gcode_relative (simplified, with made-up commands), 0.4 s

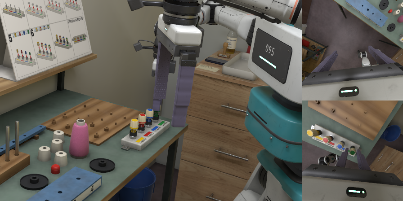R 332 -351 82, 0 0 -100, -36 -93 0, 35. L 496 290 342, 0 0 -100, 0 -100 0, 128. Camera 775 1157 696, -25 -90 -36, -97 23 11

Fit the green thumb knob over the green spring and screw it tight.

T1 G91 G1 X0.0 Y0.0 Z0.0 A0.2 B-0.1 C43.7 S34.8
